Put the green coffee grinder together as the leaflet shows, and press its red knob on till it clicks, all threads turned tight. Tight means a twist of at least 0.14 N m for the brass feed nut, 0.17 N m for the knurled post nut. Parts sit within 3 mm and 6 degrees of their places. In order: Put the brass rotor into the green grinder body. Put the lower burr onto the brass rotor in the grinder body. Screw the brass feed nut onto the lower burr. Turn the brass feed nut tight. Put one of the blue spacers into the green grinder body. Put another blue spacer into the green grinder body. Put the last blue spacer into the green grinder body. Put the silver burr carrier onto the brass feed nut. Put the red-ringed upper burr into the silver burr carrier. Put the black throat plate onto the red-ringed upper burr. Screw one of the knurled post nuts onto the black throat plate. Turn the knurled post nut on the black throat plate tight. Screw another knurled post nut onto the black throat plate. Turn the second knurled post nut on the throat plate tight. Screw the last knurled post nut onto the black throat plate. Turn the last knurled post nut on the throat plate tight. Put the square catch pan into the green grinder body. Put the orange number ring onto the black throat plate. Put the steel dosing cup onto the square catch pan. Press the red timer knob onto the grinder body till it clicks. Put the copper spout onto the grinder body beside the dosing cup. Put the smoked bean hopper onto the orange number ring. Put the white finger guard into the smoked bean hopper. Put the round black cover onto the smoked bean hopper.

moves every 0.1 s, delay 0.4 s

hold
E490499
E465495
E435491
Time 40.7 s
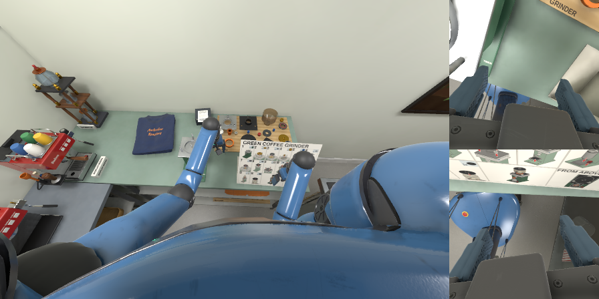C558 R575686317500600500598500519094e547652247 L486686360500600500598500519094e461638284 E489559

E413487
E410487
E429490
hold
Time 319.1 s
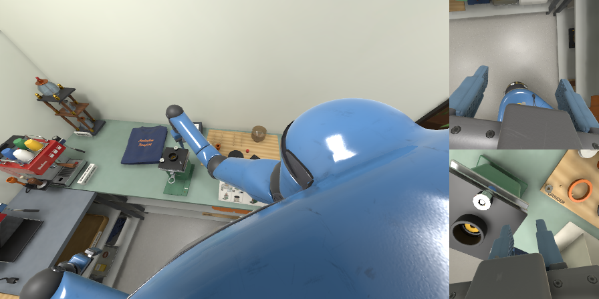C555 R449674379502600495577502564033e498633322 L370680242468594512537501593094e458654207 E462555

R512543507502484501500
R508546508502485501500
R506548507502487501500
R504547506503489501500
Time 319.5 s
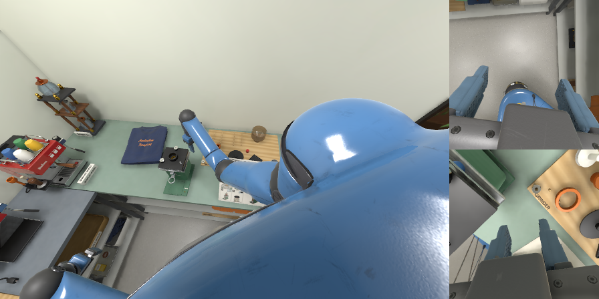C555 R459686381501600494558504581040e505637320 L370680242468594512537501593094e458654208 E462555

R503545505503490501500
R502540504502492501500
R501528502502495501500
R500515501
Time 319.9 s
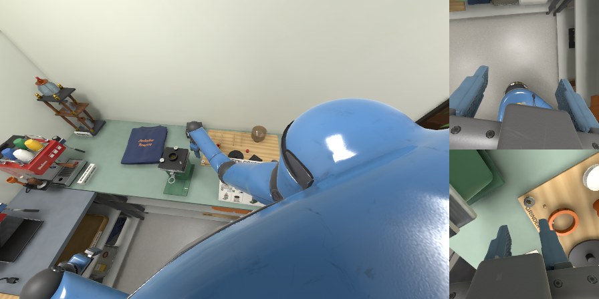C555 R462707384501600497540502592040e506638320 L370680242468594512537501593094e458654207 E462555

R499507500501499500500
R499502500
R500500500
hold
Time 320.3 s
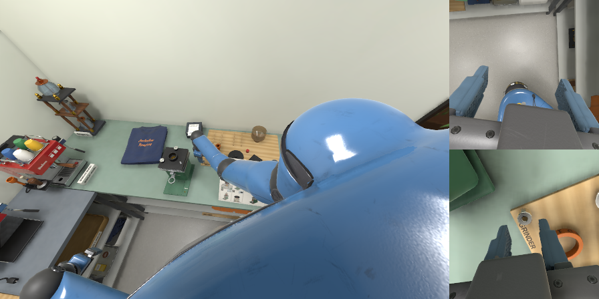C555 R463720385500600500532500595040e505636322 L371680242468594512537501593094e458654207 E462555

hold
R500507500
R500514500
R500516500
R500516501
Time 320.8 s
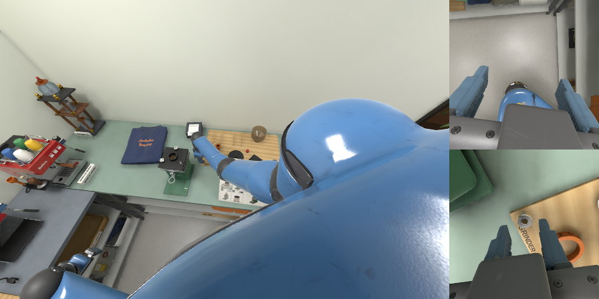C555 R462721385500600500531500595040e505636322 L370680242468594512537501593094e458654207 E462555

R500513501
R500508500
hold
hold
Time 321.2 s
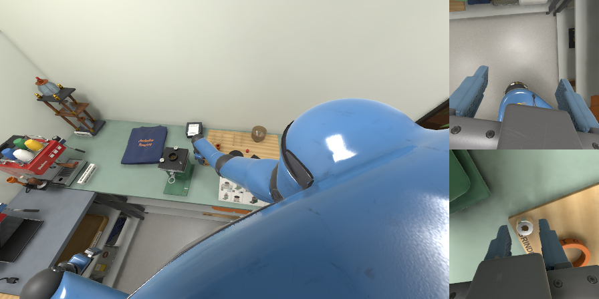C555 R462728385500600500531500595040e502632327 L370680242468594512537501593094e458654207 E462555

R500499499500500500474
hold
R500500500
hold
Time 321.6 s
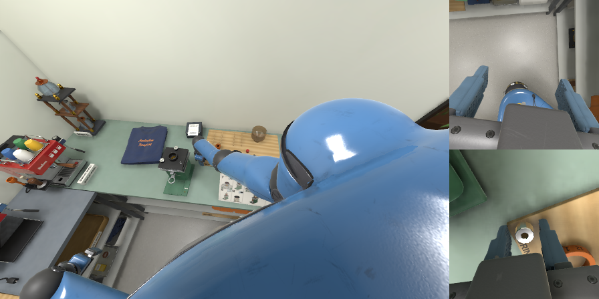C555 R462730385500600500531500595040e501630328 L371680242468594512537501593094e458654207 E462555

hold
hold
hold
hold
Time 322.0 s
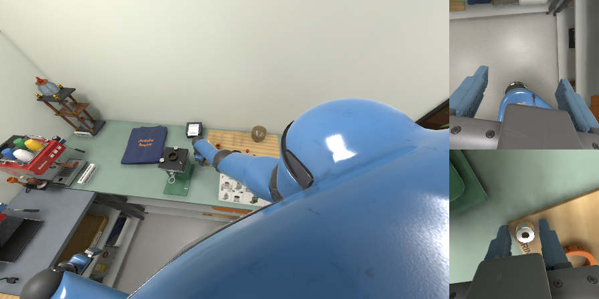C555 R462730385500600500531500595030e501630328 L370680242468594512537501593094e458654207 E462555

hold
hold
R500498500e500498501 L500498500
R500496500e500495501 L500496500
R500494500e500494501 L500495500
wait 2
